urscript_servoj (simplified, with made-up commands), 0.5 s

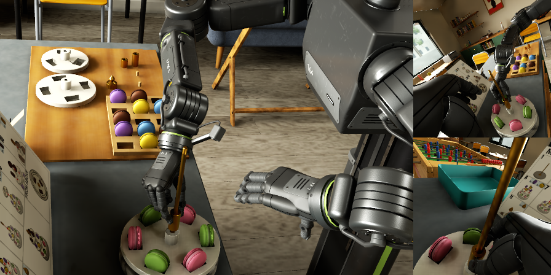R joints 77 9 -99 94 56 -40 69, 436 186 111, -27 35 -90, 79 61 0, 7, tips 12 25 105, 13 52 106, 5 37 56, -8 35 49, -18 34 45. L joints -49 69 70 114 128 -80 -34, 337 376 298, -3 -36 -93, -66 71 -25, 81, tips 13 10 103, 18 -89 104, 3 -90 105, -11 -90 102, -24 -88 86. Torso joints 772. Base. Camera 616 906 804, -24 -79 -57, -97 19 14
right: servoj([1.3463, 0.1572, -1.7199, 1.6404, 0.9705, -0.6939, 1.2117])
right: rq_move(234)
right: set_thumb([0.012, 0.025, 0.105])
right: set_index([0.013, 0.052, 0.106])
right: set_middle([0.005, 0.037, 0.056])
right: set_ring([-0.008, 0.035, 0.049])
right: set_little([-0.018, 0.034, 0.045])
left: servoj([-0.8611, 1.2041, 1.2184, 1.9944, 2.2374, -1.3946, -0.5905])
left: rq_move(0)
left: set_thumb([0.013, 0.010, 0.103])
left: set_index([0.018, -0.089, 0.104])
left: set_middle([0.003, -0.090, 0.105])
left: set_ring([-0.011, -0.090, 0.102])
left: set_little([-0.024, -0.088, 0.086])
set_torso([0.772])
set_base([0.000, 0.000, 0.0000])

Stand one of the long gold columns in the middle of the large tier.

right: servoj([1.3289, 0.1535, -1.7262, 1.6276, 0.9527, -0.6837, 1.2123])
right: rq_move(255)
right: set_thumb([0.013, 0.030, 0.103])
right: set_index([0.014, 0.046, 0.104])
set_base([0.000, 0.000, 0.0001])
